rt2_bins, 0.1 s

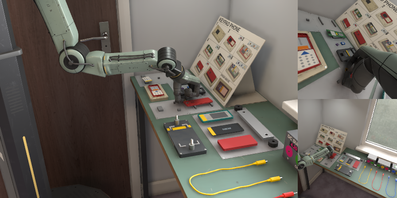R 512 -276 -2, 0 0 -100, 100 6 0, 3, tips 22 40 129, 24 71 130, 8 52 84, -13 48 75. Camera -404 -1189 667, 55 70 -45, 77 -64 -4

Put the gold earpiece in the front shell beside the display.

0 128 128 128 128 128 128 255 128 128 128 128 128 128 128 128 128 128 129 127
